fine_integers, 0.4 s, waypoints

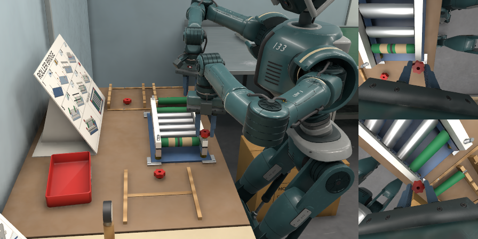R 345 -146 93, 0 1 -100, 85 -53 0, 31. L 346 144 93, 0 0 -100, -97 23 0, 31. Base. Camera 557 1135 647, -12 -88 -45, -99 12 3
34487,-14556,9280,-27437,-15214,-96,3067,34645,14426,9310,19491,-24575,37,3059,0,0,0

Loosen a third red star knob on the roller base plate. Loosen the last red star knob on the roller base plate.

34482,-14555,9180,-28887,-12262,-102,4567,34638,14431,9287,16815,-26472,19,4558,-16,-9,1
